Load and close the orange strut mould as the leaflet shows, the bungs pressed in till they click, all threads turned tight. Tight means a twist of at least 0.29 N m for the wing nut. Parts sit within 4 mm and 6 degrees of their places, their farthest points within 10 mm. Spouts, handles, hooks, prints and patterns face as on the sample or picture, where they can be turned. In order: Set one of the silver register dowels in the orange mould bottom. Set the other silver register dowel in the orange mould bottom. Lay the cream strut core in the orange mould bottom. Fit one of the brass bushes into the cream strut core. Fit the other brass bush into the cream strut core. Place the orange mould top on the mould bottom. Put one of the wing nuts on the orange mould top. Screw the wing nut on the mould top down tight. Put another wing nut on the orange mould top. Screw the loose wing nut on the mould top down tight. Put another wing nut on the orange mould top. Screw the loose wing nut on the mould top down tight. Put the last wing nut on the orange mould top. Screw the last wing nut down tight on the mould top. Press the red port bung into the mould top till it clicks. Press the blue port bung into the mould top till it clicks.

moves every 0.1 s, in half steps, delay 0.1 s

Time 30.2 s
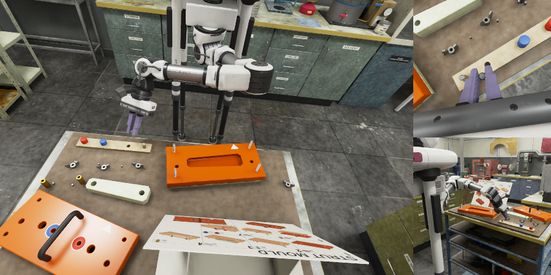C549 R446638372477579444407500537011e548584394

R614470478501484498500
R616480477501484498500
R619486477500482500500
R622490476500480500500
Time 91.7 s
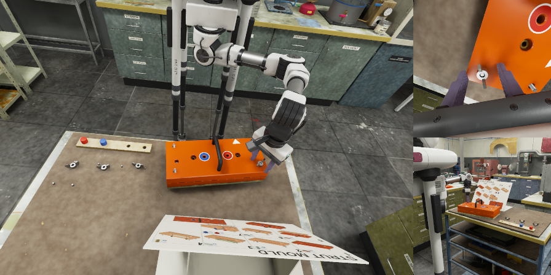C549 R556636345499600500435499576050e587593428

R551482505500466500500e506468523
R543492504500464500500e504468520
R532498494500464500500e499482506
R524500483500466500500
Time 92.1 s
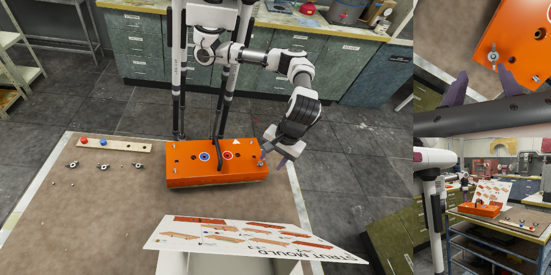C549 R565633346498600499421499561051e588589432

R518500478500466500500
R510500476500464500500
R492500471500464500500
R476500468500466500500
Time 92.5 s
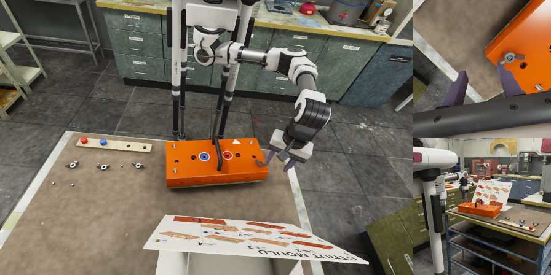C549 R568633342498600500408498540051e586588429

R469500473500466500500
R470500489500464500500
R473500509500464500500
R471500523500466500500
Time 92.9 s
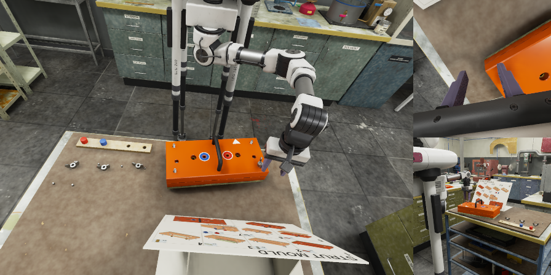C549 R564633337498600500401498517050e583587425

R474500530500466500500
R480500535500466500500
R493500546500464500500
R503502557502464501500
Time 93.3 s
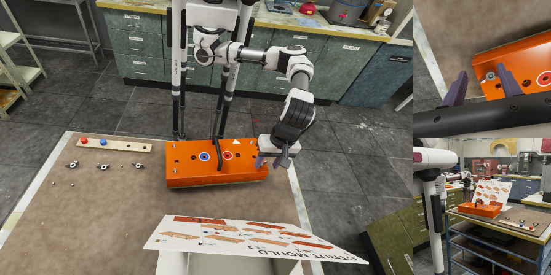C549 R559633343499600499400499493050e585585428

R511502555502466501500
R515500541502466501500
R522500522502466501500
R529500510502466501500
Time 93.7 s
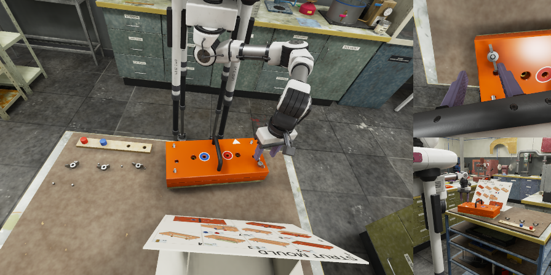C549 R560633352499600499405499469051e589584437

R530500502500464500500
R527500495500464500500
R520502478500464500500
R514502462500466500500
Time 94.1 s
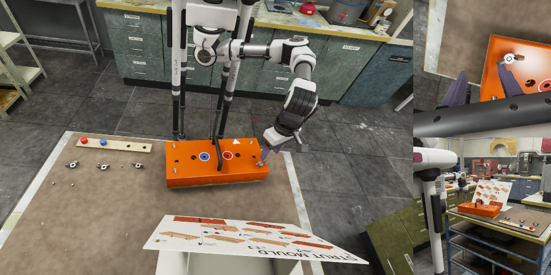C549 R565633353498600499416498446051e590583440

R504500460500466500500
R493500470500466500500
R478498482500464500500
R465500489500464500500e491498482
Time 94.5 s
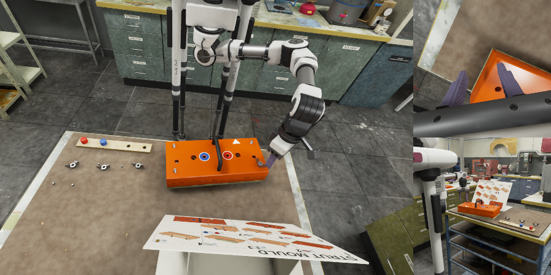C549 R566633347498600500431498428050e587582434

R460500496500464500500e496508487
R461500503500466500500e499508493
R457500519500466500500
R452500534500466500500
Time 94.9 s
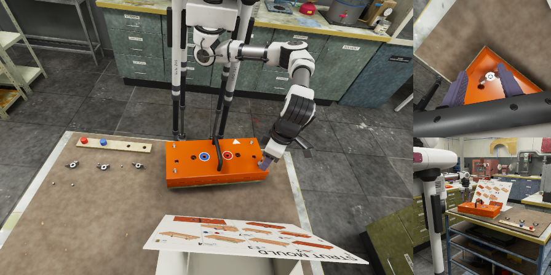C549 R560633346499600500451499413050e586583432

R458500539499466502500
R475500537501466503500
R496500531502466501500
R508500529502466501500
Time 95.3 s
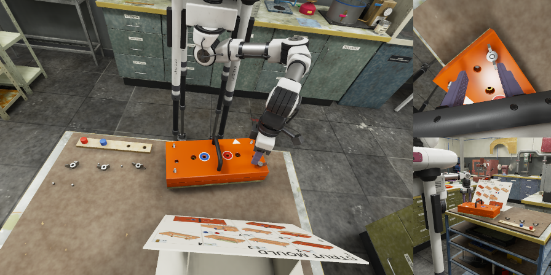C549 R552633352499600499473498404051e587580436

R514500525502464501500
R520500519502464501500
R530500504502464501500
R540502491500466500500
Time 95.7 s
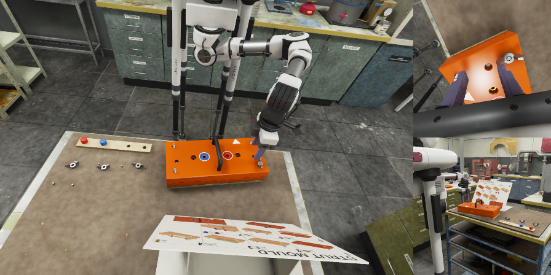C549 R554633357498600499497499400050e589578441

R538502483500464500500
R524500478501464498500
R502500470501464498500
R489500463500466500500
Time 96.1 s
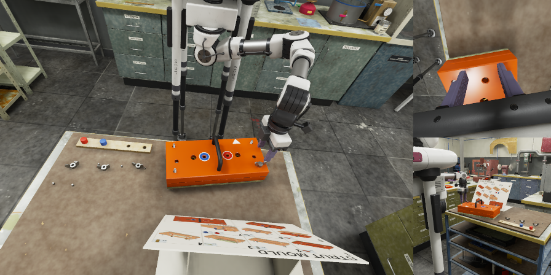C549 R560633355498600499521500402050e588577441

R482500464500466500500
R475498470500466500500
R455498478500464500500
R446500482498466499500
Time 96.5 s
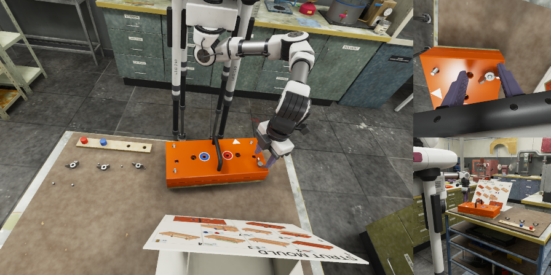C549 R557633348498600500544501410050e585576434

R480510486498480499500
R528518489
R541516494
hold
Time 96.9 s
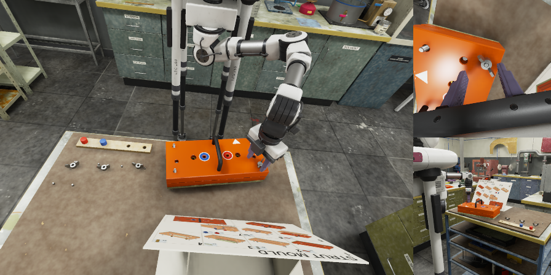C549 R553635345499600499558500418050e583575431

R503500499500500500500
hold
R500500500
R500500500500500500460
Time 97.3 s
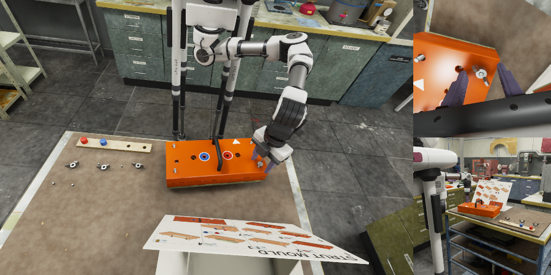C549 R556636345499600499558500418050e583576431

R497500501500500500460
R500500500500500500460
R500500500
R500500500500500500460
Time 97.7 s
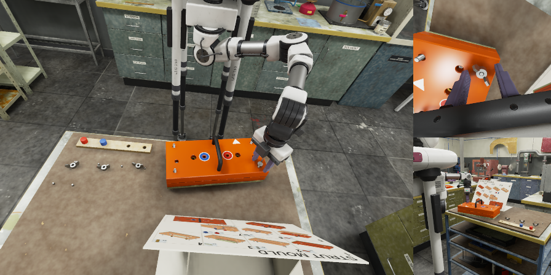C549 R556636345499600499558500418035e583576431

R500500500500500500472
hold
R501500498
R501500498500524500500e504514497
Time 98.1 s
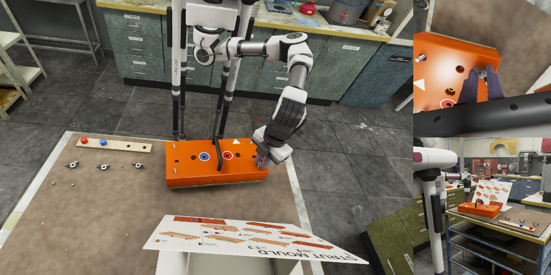C549 R556636345499600499558500418015e583576431

R501500498500568500500
R501500498498604499500
R501500498498618499500
R501500498498596499500
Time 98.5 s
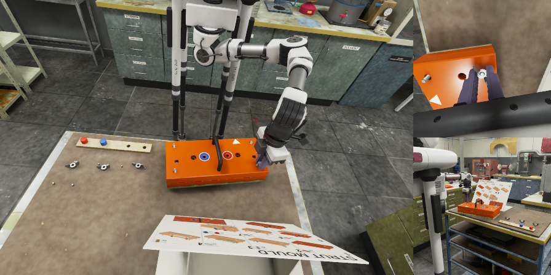C549 R556636345498600500512500401015e584579431

R501500498497552501500
hold
hold
hold
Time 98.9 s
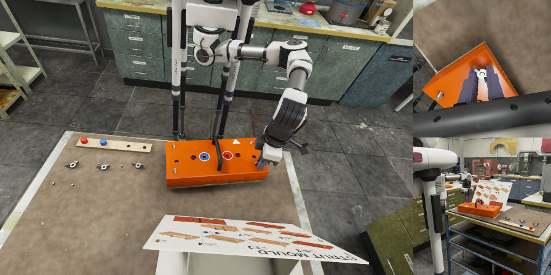C549 R556636345498600500479500402015e585581430

R501500498498544499500
R501500498498590499500
R501500498496616500500
R501500498496610500500
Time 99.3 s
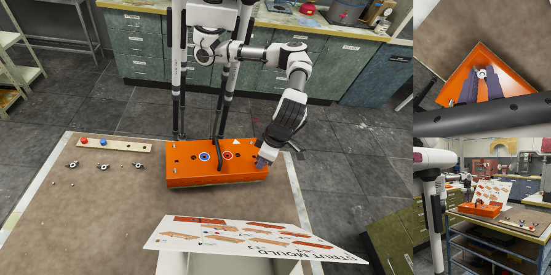C549 R556636345498600501444500417015e585583430

R501500498497574501500
hold
hold
R500500500498500499500
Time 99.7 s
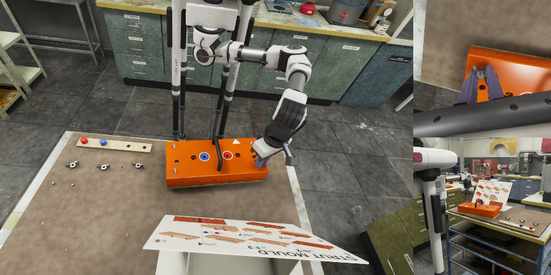C549 R556636345498600500414499448015e586585429

hold
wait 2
R501500498497544501500
R501500498497590501500
R500500500498616499500
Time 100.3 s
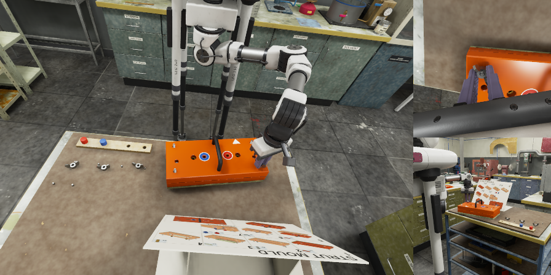C549 R556636345498600500406498465015e586586430

R500500500498612499500
R500500500497574501500
R500500500499532502500
hold
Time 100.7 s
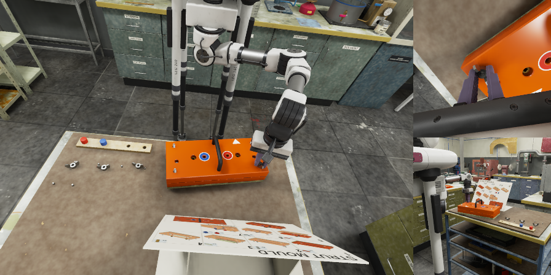C549 R556636345498600500404499526015e586588429

R501500498500500500500
hold
R500500500500524500500
R500500500498568499500
R500500500498604499500
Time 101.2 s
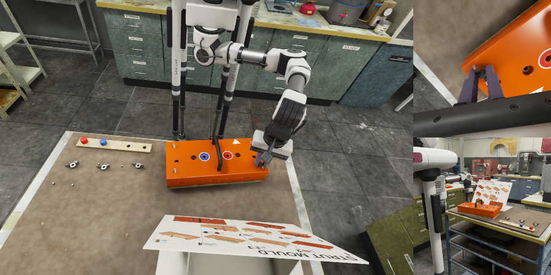C549 R556636345498600500405499532015e586589429

R500500500498616499500
R501500498498594499500
R501500498498550499500
R501500498498516499500
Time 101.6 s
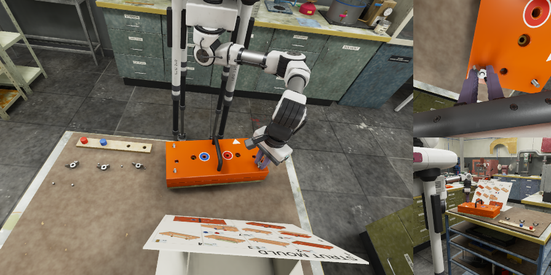C549 R556636345498600500448499586015e586591428

hold
hold
R501500498497544501500
R501500498497590501500
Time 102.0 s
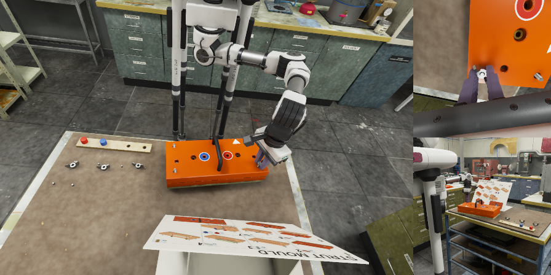C549 R556636345498600500455499589015e586591428

R501500498497616501500
R501500498498612499500
R501500498498576499500
hold
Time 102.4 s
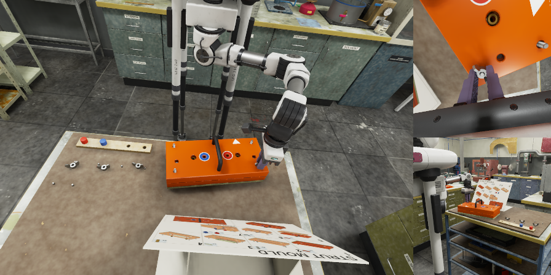C549 R556636345498600500519500598016e587593428

hold
hold
R498500499498504499522
hold
hold
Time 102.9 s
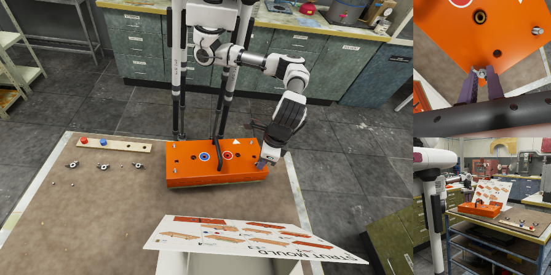C549 R556636345499600500532501595016e587594428

hold
hold
hold
R502492501
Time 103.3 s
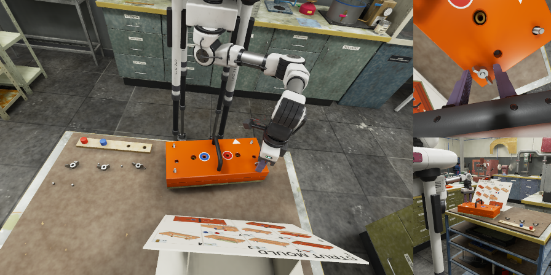C549 R556636345499600499534501594038e587594428

R502476501e496472503
R496458498e491456500
R487448498e488456496
R464446500502496501503
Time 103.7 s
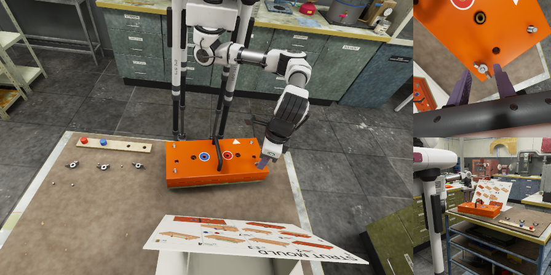C549 R555630345499600499534501594038e586589428

R435452501502490501500
R406462500500484500500
R390472501500478500500
R384478500500474500500
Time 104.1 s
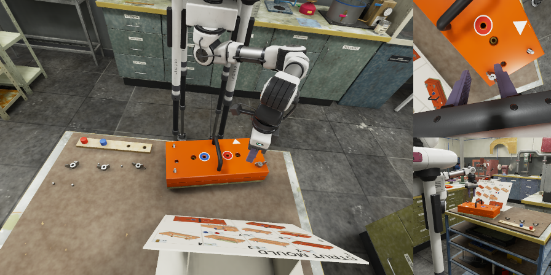C549 R541621345499600500526501596041e582583424

R382484499500470500500
R379488500500468500500
R379492500500466500500
R379492500499464502500
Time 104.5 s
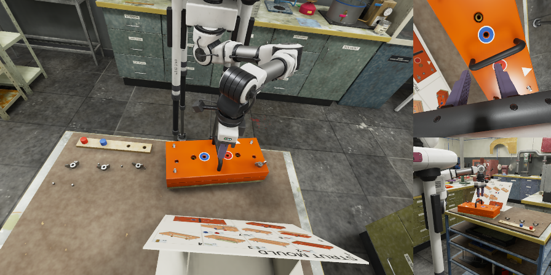C549 R518618345499600500506500600041e573577416

R382494499499462502500
R382496499500460500500
R379498500502460501500
R379498500500460500500
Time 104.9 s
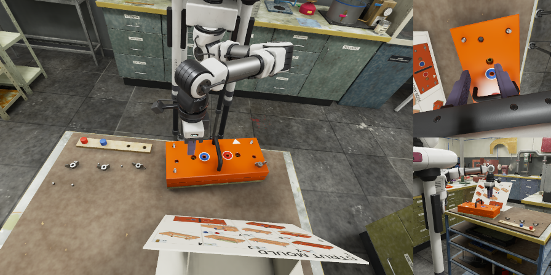C549 R494617345499600500479500598041e561573406

R382500499499458502500
R381500501499458502500e419506453
R381502501500458500500e414514453
R379504500500460500500
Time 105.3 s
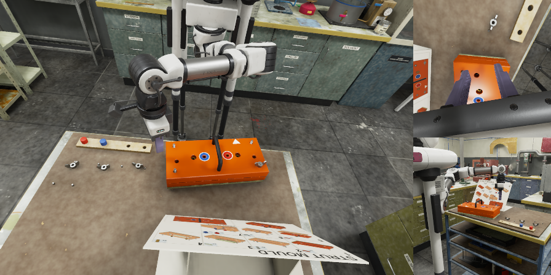C549 R470617345499600500452500588041e545571397

R380506498500460500500
R382510499499460502500
R382512499499460502500
R382518499500462500500
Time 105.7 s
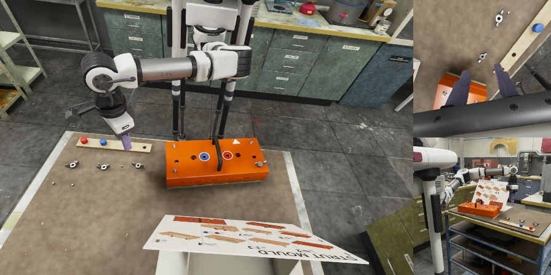C549 R446619345499600500430499571041e526572390

R381522501500464500500
R384528500498466499500
R388536500497466501500
R393548500499468502500
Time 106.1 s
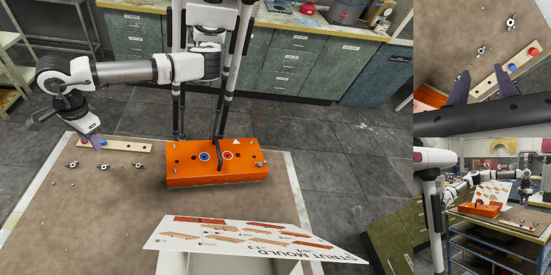C549 R422624345500600501414500552041e503574388

R400560499499472502500
R416572498500478500500
R437580500500482500500
R462574499499488502500
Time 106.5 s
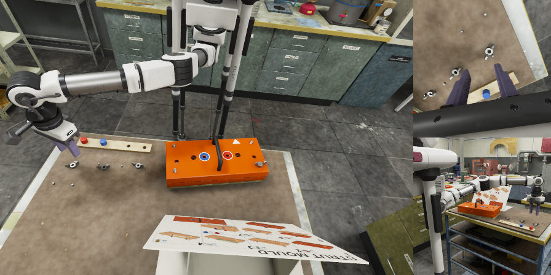C549 R404636345500600501406500535041e483582389

R483558498
R494536499
hold
R500504500
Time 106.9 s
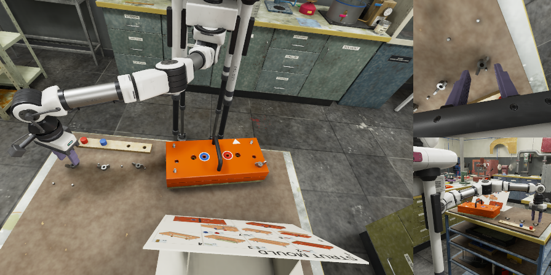C549 R400647345499600501405499531041e479588389

hold
hold
R500514500
R501530498
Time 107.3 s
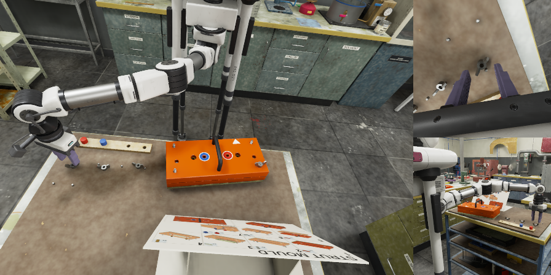C549 R400647345499600500405499531041e479588389

R501540498501500498500
R501536498
R500522500
hold
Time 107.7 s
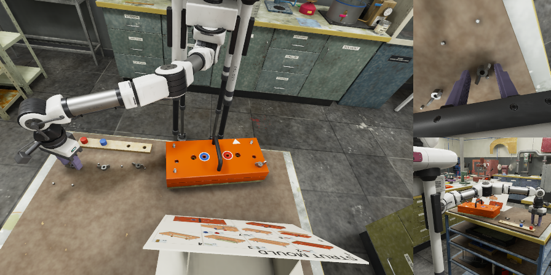C549 R400654345500600501405500531041e479591388

R500500500
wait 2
R497500501
R497500501500500500460
hold
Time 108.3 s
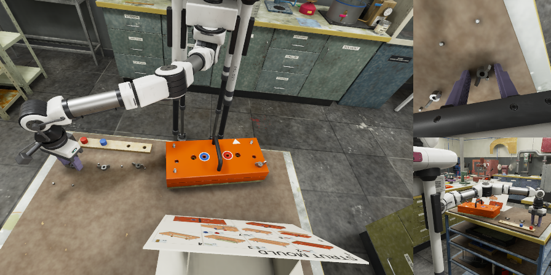C549 R400654345500600501405499531041e479592388

hold
hold
hold
hold
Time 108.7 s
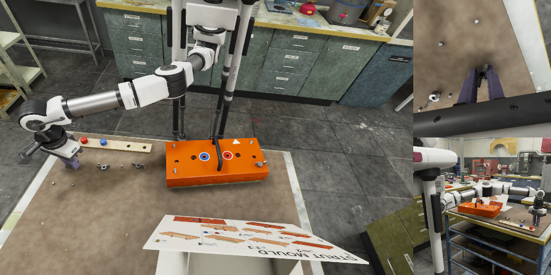C549 R400654345500600501405499531016e478592388

R500498500
R500486500
R505474503
R524464514
R549462527500502500500
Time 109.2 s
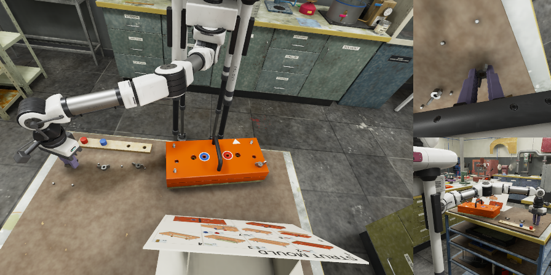C549 R400652345500600501405499531016e479591388

R573460538500504500500
R587464550500506500500
R595466556502508501500
R598468558503510499500
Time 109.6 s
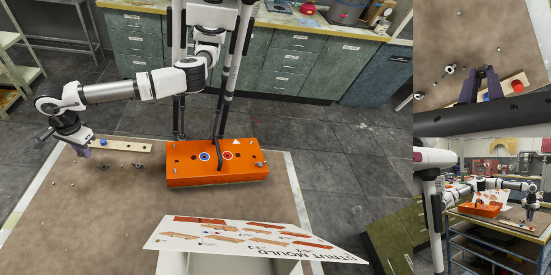C549 R412644352499600500406499534016e496583386

R599470556503510499500
R598474558501510498500e608492511
R598474558501510498500e606500515
R598474558503510499500e605496523
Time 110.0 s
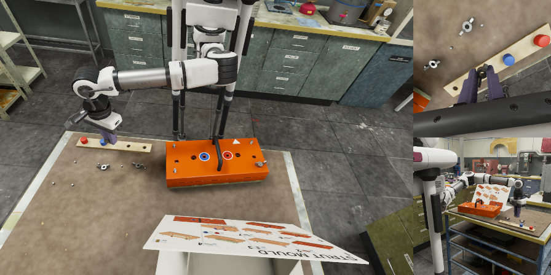C549 R432638363499600499408499540016e519576387

R599472556503510499500e602484533
R600474559501510498500
R598476558500510500500
R597478557502508501500
